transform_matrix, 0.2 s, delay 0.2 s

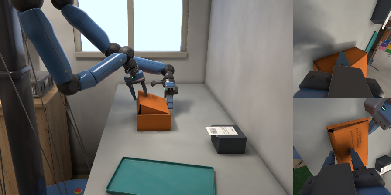R 473 63 127, 30 0 -95, 95 2 30, 51. L 629 90 55, 2 -72 -70, 2 -70 72, 0. Base. Camera 493 -1216 568, 1 94 -33, 100 -1 0
right matrix: -0.022 0.954 0.299 0.473 1.000 0.022 0.003 0.063 -0.003 0.299 -0.954 0.127; gripper: 0.051
left matrix: 1.000 0.017 0.020 0.629 0.026 -0.696 -0.717 0.090 0.002 0.718 -0.697 0.055; gripper: 0.000
base: 0.000 0.000 0.000

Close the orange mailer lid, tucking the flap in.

right matrix: -0.023 0.997 0.078 0.464 1.000 0.023 0.002 0.062 0.000 0.078 -0.997 0.102; gripper: 0.050
left matrix: 1.000 0.018 0.020 0.629 0.027 -0.696 -0.717 0.091 0.001 0.718 -0.696 0.055
